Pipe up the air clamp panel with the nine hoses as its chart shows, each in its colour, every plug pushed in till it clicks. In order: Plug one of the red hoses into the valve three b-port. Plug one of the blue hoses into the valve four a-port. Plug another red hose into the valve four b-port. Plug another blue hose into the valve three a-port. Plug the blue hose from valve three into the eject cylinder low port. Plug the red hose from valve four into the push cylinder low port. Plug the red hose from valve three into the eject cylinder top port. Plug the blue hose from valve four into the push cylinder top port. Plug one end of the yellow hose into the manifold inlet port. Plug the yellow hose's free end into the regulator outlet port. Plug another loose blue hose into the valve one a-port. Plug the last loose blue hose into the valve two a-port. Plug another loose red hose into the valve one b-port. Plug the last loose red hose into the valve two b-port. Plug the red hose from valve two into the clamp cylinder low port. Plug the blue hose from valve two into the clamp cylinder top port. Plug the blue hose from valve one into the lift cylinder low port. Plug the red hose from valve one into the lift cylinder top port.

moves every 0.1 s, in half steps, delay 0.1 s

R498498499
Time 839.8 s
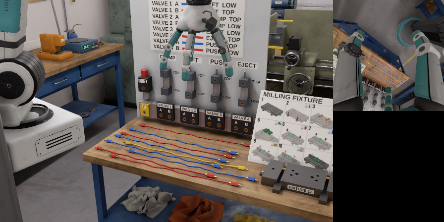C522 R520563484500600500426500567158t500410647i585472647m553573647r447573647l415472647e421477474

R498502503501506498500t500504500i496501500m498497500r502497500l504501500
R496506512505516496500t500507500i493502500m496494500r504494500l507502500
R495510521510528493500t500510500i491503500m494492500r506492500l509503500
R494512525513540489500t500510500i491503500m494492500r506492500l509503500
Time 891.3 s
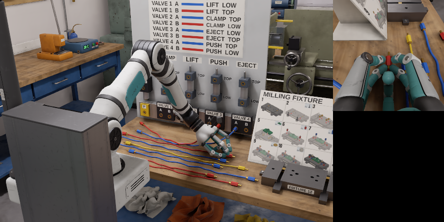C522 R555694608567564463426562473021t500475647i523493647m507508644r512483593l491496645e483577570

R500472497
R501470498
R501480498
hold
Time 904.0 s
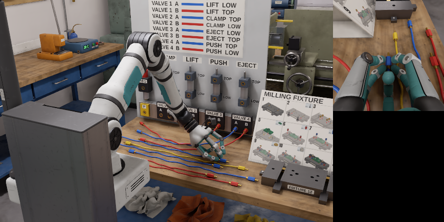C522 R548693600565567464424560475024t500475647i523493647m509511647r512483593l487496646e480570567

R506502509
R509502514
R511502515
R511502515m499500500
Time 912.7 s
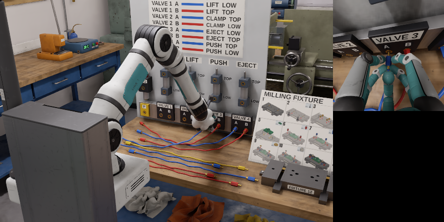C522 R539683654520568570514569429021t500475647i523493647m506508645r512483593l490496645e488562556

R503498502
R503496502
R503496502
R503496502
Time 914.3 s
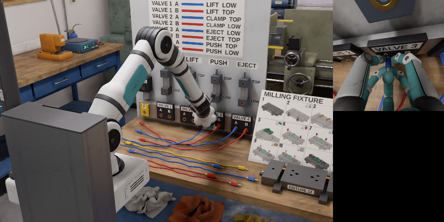C522 R542681657520569570514569429023t500475647i523493647m503512645r512483593l487501645e489564557

R506494509l513502493
hold
hold
R502498501
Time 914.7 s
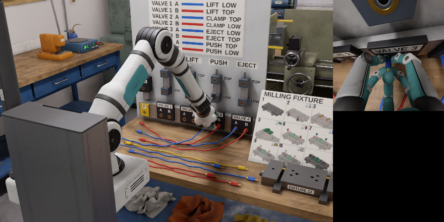C522 R542681658520569570514569429023t500476646i523493647m502513645r512483593l486502645e489564557

R496502495
R494504491
R494504491
R496502492
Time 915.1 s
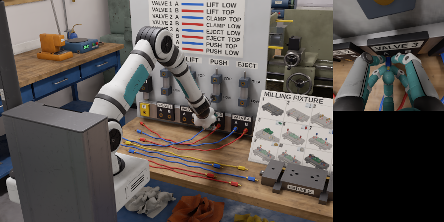C522 R541682657520568570514569429022t500476646i523493647m505510645r512483593l489498645e489564557

Rm491493493l509506494
Rl509507494
hold
Rm503505500l495498500
Rm505507500l492497500
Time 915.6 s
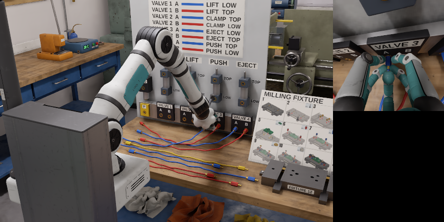C522 R541683657520568571514569429021t500475646i523493647m506509645r512483593l490497645e488564557

hold
hold
Rm500500502l501500501
Rm498498502l503501501
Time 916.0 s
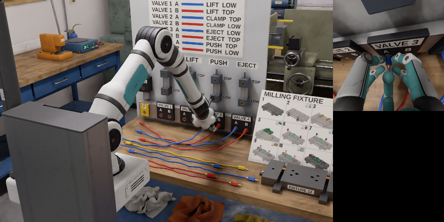C522 R541683656520568571514569429026t500475646i523493647m510514644r512483593l483494645e488564557

Rm498497501
Rm499498501l502501501
hold
hold
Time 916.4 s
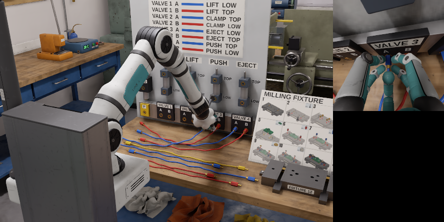C522 R541683656520568570514569429024t500475647i523493647m509512647r512483593l486495646e488564557

R499490492
R498480486
R495468476
R488458469500498500500
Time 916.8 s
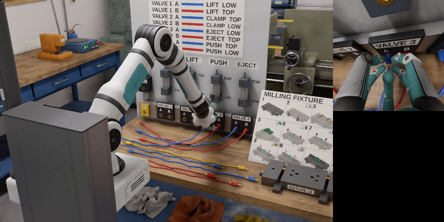C522 R541680654520568570514569429024t500475647i523493647m509512647r512483593l486495647e488562556

R461454469501486496500
R431456476500474493500
R405468488499464492500
R389480496499456492500
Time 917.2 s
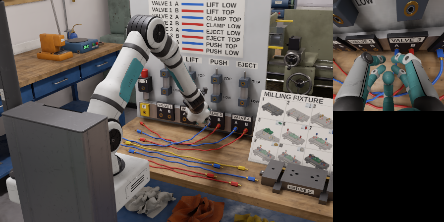C522 R530671649514567573526569432024t500475647i523493647m509512647r512483593l486495647e483554549

R383492501501452491500
R382498503501452491500
R382504505502450494500
R381506507502450494500
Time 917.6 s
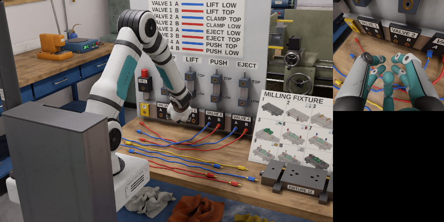C522 R505670650494567574551566445024t500475647i523493647m509512647r512483593l486495647e477549547

R382510508502450494500
R382512508504450495500
R384516509505448496500
R386520511505448496500
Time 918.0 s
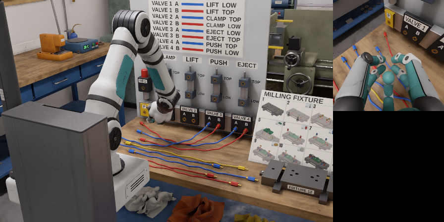C522 R479672651471566569570564469024t500475647i523493647m509512647r512483593l486495647e472550551

R389526513505448496500
R393530511507448498500
R404536509507452498500
R422540508506458499500
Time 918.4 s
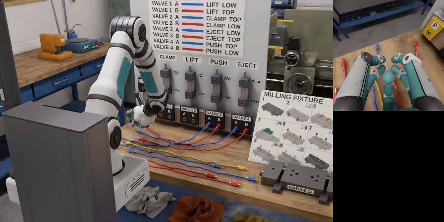C522 R455678654449565556578562500024t500475647i523493647m509512647r512483593l486495647e468555559

R448538504503470500500
R472532502500484500500
R488518499499494502500
hold
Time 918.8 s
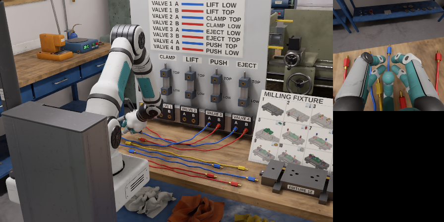C522 R445686655440565547577562515024t500475647i523493647m509512647r512483593l486495647e466563567

hold
hold
R485506511500504500500
R468516524500508500500
R457520528500510500500
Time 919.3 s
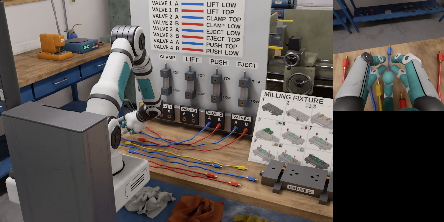C522 R444687656440564547577562514024t500475647i523493647m509512647r512483593l486495647e466564568

R463518527501510498500
R473520520
R483520513
R492516504
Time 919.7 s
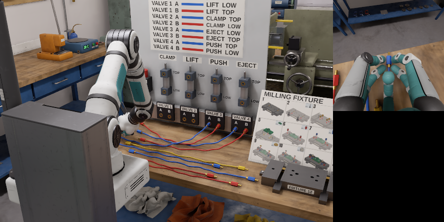C522 R436692662443565550578562510024t500475647i523493647m509512647r512483593l486495647e461568572

R498510499502500501500
hold
Rm499500500l500501500
R501500498m498501500l500502500
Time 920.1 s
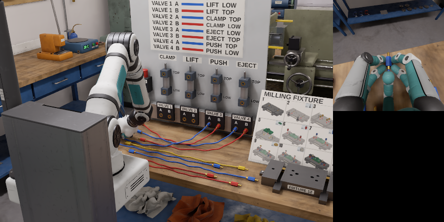C522 R435695663443564551578562510024t500475647i523493647m509511647r512483593l487495647e461571574

Rm497501500l500503500
Rm497502500l500504500
Rm497503500l499505500
Rm491493496l509506496
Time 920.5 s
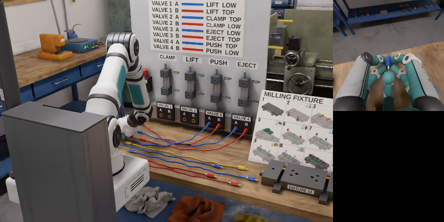C522 R435695663443564551578562510023t500475647i523493647m508511647r512483593l487495646e461571574

Rm489488490l515507490
Rm490489491l513506491
Rm491491492
Rl510507492
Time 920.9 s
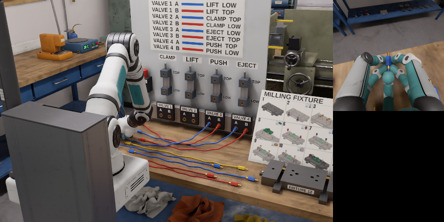C522 R435695663443564551578562510021t500475647i523493647m507508645r512483593l490496645e461571574

hold
hold
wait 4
R500496497
R500494497
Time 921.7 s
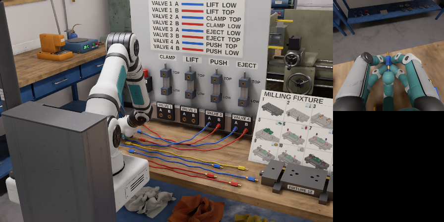C522 R435695663443564551578562510021t500475647i523493647m506508645r512483593l490496645e461571574

hold
R501494496
R502490497
R501484498
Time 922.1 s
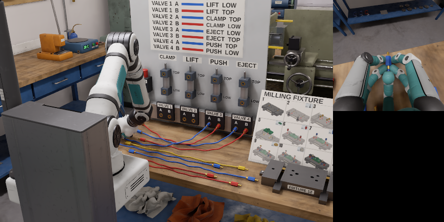C522 R435694663443564551578562510021t500475647i523493647m506508645r512483593l490496645e460570573

R501478498
R500472497
R500468497
R500478497
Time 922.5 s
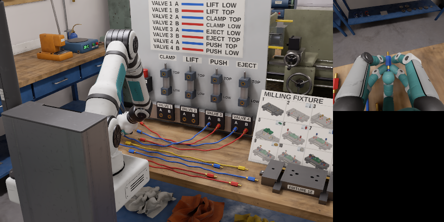C522 R435690663443564551578562510021t500475647i523493647m506508645r512483593l490496645e460568572

hold
hold
hold
R505478494
R507452490503502500500
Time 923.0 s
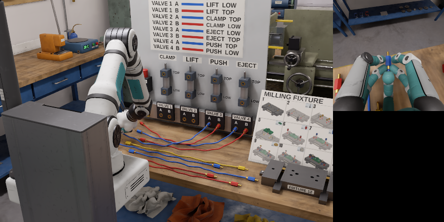C522 R435688663443564551578562510021t500475647i523493647m506508645r512483593l490496645e460566571

R513426485506504499500
R520410480508504499500
R528402476507506498500
R533404475505510496500
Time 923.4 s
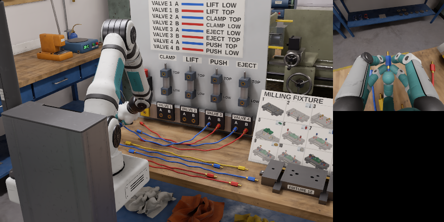C522 R437674660444563554579561510021t500475647i523493647m506508645r512483593l490496645e460556562

R541408475504512498500
R546412474504512498500
R552414473502514497500
R556418471502516497500
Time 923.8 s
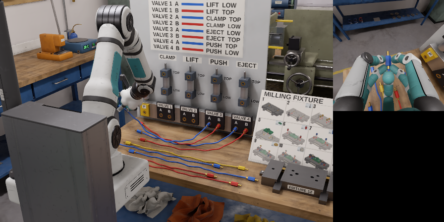C522 R446655656450562561580559506021t500475647i523493647m506508645r512483593l490496645e459544547

R561422470502518497500
R566426471502518497500
R570430472501520498500
R573434472501522498500
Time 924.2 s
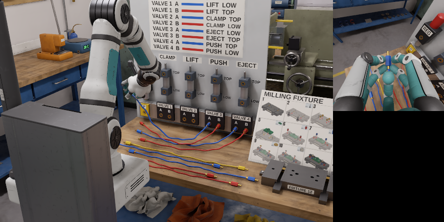C522 R459638650460562568582557496021t500475647i523493647m506508645r512483593l490496645e458536532

R576438471500522497500
R580444469500524497500
R583448471500526497500
R584452470500526497500
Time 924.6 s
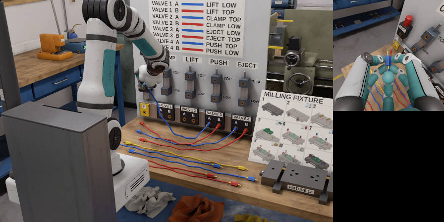C522 R475626645473562574581556483021t500475647i523493647m506508645r512483593l490496645e457532520

R587456472500526497500
R590460472498528499500
R592466473498528499500
R592470473498528499500
